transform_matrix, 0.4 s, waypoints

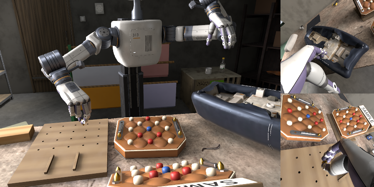R 593 -436 101, 0 -1 -100, 85 52 0, 5, tips 15 35 125, 24 54 125, 7 57 126, -10 41 60, -21 40 55. L 541 188 311, 0 0 -100, -100 0 0, 96, tips 15 12 123, 21 -106 124, 4 -106 125, -13 -107 122, -28 -104 102. Base. Camera 1253 -477 436, -86 35 -36, 38 92 -2
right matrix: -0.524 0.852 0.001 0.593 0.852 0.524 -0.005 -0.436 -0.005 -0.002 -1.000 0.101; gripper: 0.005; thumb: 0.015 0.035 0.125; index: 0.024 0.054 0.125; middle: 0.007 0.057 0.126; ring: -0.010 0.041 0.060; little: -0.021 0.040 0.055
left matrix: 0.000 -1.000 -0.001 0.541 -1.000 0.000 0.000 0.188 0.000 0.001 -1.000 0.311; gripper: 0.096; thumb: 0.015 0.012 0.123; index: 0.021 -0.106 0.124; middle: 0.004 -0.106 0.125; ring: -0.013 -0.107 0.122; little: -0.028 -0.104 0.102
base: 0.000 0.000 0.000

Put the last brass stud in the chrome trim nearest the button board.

right matrix: -0.722 0.692 -0.002 0.581 0.692 0.722 0.000 -0.339 0.001 -0.002 -1.000 0.097; gripper: 0.000; thumb: 0.016 0.042 0.123; index: 0.023 0.051 0.125; middle: 0.006 0.053 0.124
left matrix: 0.000 -1.000 -0.001 0.541 -1.000 0.000 0.000 0.189 0.000 0.001 -1.000 0.310
